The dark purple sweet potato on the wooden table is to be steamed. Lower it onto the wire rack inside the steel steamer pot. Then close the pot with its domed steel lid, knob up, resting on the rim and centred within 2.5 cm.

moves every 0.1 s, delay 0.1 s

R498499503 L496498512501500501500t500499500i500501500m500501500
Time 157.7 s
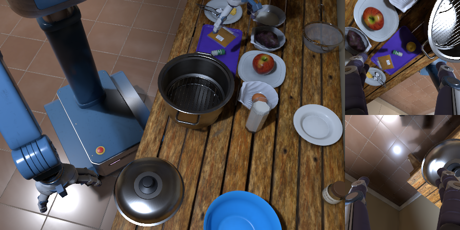C558 R433701314500600500586500551126t500425646i512574647m488574647e397595375 L553682453499600506414502449126t500575645i512426647m488426647e527605528

R499499501 L504501514501499502500t500488500i500512500m500512500
L515507512
L528515515500498499500t500489500i500511500m500511500
L537520519501497498500t500492499i500510499m500510499
R499498503 L541522526501497498500t500494500i500511500m500511500
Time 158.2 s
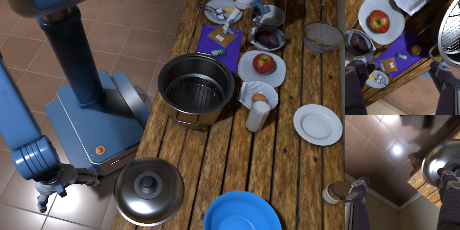C558 R434701313500600500586500551126t500425646i512574647m488574647e397596375 L565688455498600508415502447105t500562646i512440647m488440647e528601522

L541522531501497497500t500494500i500511500m500511500
L539523537500497497500t500494500i500505500m500505500
L537523541501497497500t500493500i500505500m500505500
L532523544501496497500t500492500i500504500m500504500
L529523544501496496500t500501500
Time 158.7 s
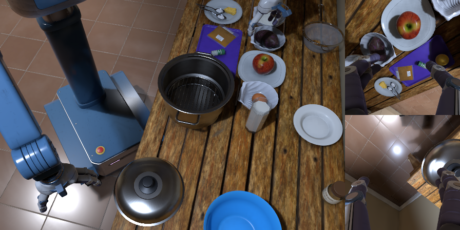C558 R434701314500600500586500551126t500425646i512574647m488574647e397595375 L587702470502600509418506443084t500552646i512451647m488451647e530606518

L525525545501497497500t500490500i500512500m500512500
L520525543501498497500t500498500i500501500m500501500
L514524537t500496500
L507519528i500496500m500496500
L501511518
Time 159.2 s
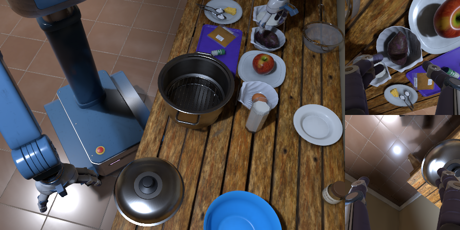C558 R434701314500600500586500551126t500425646i512574647m488574647e397595375 L599717487505599509420509440076t500548646i512454647m488454647e533613514

hold
L494496506
hold
L494495506500499500500
hold
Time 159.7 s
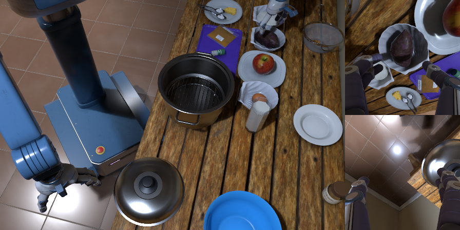C558 R434701314500600500586500551126t500425646i512574647m488574647e397595375 L600719488505599509420510440077t500548646i512454647m488454647e533614513

L494497505
L494503506498500499500t500494500i500504500m500504500
L495511508496501498500t500499500i500501500m500501500
L495519509493501497500t500493500i500506500m500506500
L496524509492502496500t500501500i500501500m500501500
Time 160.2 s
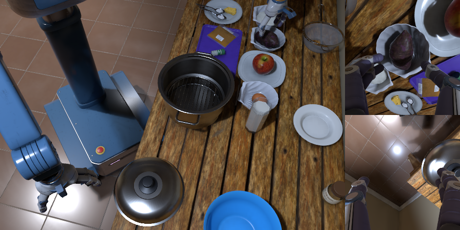C558 R434701313500600500586500551126t500425646i512574647m488574647e397595375 L600725489507600504420508441072t500545646i512456647m488456647e534617513

L496522507494501497500
L497517505497501498500i500498500m500498500
L496511503
L496507502499500499500
hold
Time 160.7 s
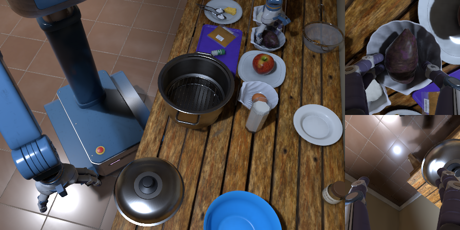C558 R434701313500600500586500551126t500425646i512574647m488574647e397595375 L601736490510599497419507442072t500545646i512456647m488456647e535622508

L496497503
hold
hold
hold
hold
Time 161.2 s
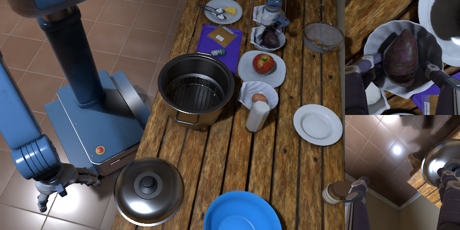C558 R434701313500600500586500551126t500425646i512574647m488574647e397595375 L601736490510599497419506441072t500545646i512456647m488456647e535622507

L495493505
hold
L495493505
hold
hold
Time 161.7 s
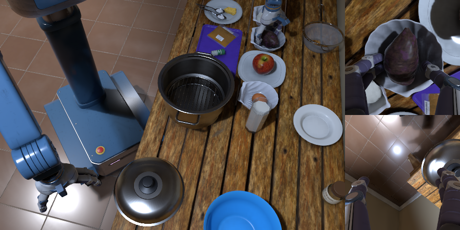C558 R434701314500600500586500551126t500425646i512574647m488574647e397595375 L601736490510599497419506441072t500545646i512456647m488456647e535622508

L495495503
Lt500496500i500505500m500505500
hold
hold
L496495503t500496500i500499500m500505500
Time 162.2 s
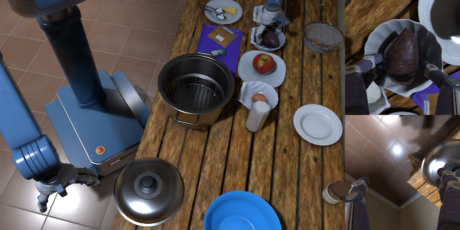C558 R434701314500600500586500551126t500425646i512574647m488574647e397595375 L601736490510599497419506441065t500542646i512459647m488460647e535622508

Lt500495500i500499500m500505500
Lm500505500
Lt500495500m500505500
Lt500499500m500501500
Lt500493498i500506499m500505499
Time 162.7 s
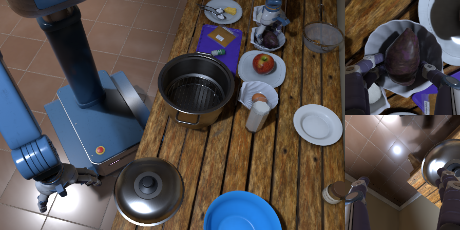C558 R434701313500600500586500551126t500425646i512574647m488574647e397595375 L601736490510599497419506441060t500538646i512458647m488464647e535622508

Lt500485497i500512499m500511498
Lt500479495i500516498m500517497
hold
L495489503t500479495i500516498m500518497
L495478501
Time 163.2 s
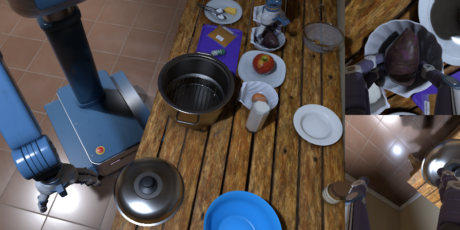C558 R434701313500600500586500551126t500425646i512574647m488574647e397595375 L601735490510599497419506442055t500536645i512462647m488465647e535621508

L496463497
L497451491501499500500
L497445485
L495446477
L491451470501500501500
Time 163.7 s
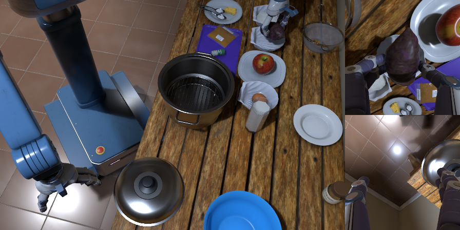C558 R434701314500600500586500551126t500425646i512574647m488574647e397596375 L602715481510599498420507441055t500536645i512462647m488465647e532614518

L485458465
L478465462
R498499502 L471472463
L465477466500499501500
L460481468
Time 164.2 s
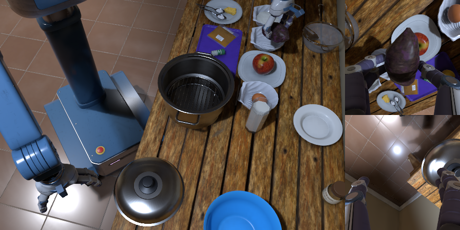C558 R434701313500600500586500551126t500425646i512574647m488574647e397596375 L592700459510600499420507441055t500536645i512462647m488465647e531602511

L456484469
L454486471500500502500
L452489473
L450491474
L450493476
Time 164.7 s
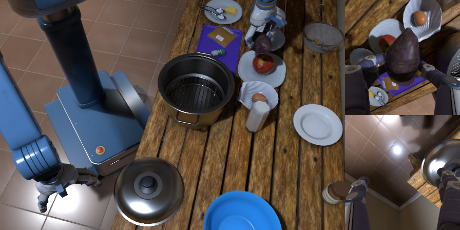C558 R434701313500600500586500551126t500425646i512574647m488574647e397596375 L568694439509600499419507441055t500536645i512462647m488465647e527590503

L450495477
L450497477500499502500
L449499477
L449500476
L449503476500500501500
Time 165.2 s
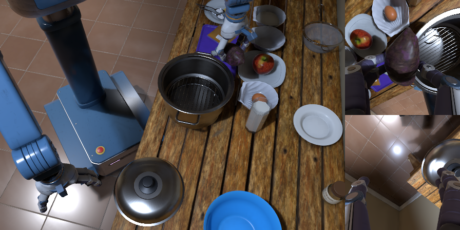C558 R434701313500600500586500551126t500425646i512574647m488574647e397596375 L542693425508600500420506440055t500536645i512462647m488465647e517576484

L452505477
L453507476
L461508478
L470508483
L480506489
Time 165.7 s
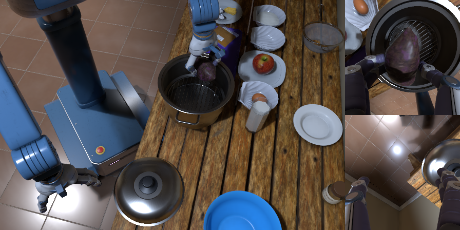C558 R434701313500600500586500551126t500425646i512574647m488574647e397596375 L523697414507600501420507440055t500536645i512462647m488465647e498570458

hold
L499500500
L501499502
hold
L500503503
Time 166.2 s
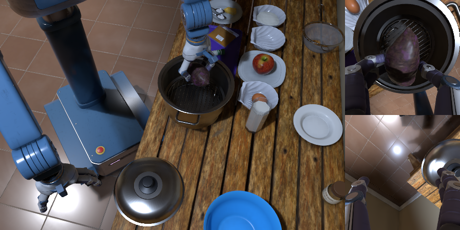C558 R434701313500600500586500551126t500425646i512574647m488574647e397596375 L521698412507600500420505441055t500536645i512462647m488465647e496570456

L501514504
L502524506
L503532506499500500500
L502532506
L501529506
